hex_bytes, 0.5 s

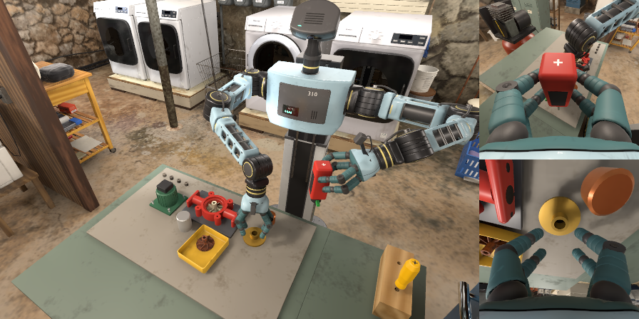R 32 699 556, -5 97 -23, 98 0 -19, 44, tips 18 -30 131, 19 30 131, -19 30 131, -19 -30 131. L 212 470 542, -90 44 2, 3 1 100, 35, tips 18 24 130, 19 -27 131, -19 -27 131, -19 24 131. Base. Camera 766, -1 60 80, 100 2 0

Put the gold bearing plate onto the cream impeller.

8048048228008008009B8800800800800800800800800800800800800802801804800800800D2F800800800800800800800800800800800800800800800
